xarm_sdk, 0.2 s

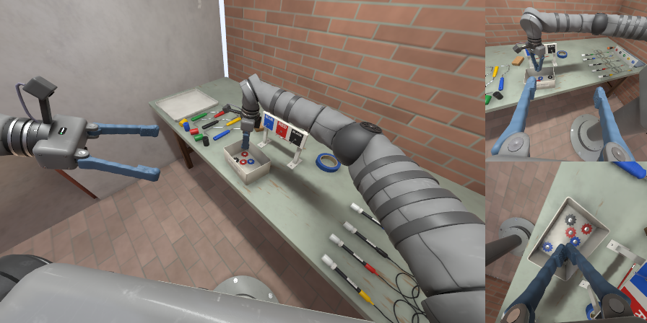R 627 77 145, 4 9 -99, 100 -4 3, 0. L 331 251 371, 43 -78 -46, -89 -45 -7, 124. Camera 98 12 625, 67 10 -74, 15 -99 0
right.set_servo_cartesian([627.4, 76.6, 144.6, 178.0, -5.4, 88.1])
right.set_gripper_position(0)
left.set_servo_cartesian([331.5, 250.6, 370.5, -171.5, -62.3, -70.7])
left.set_gripper_position(850)

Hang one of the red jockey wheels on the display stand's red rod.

right.set_servo_cartesian([640.3, 86.6, 133.6, 179.0, -5.3, 88.0])
right.set_gripper_position(274)
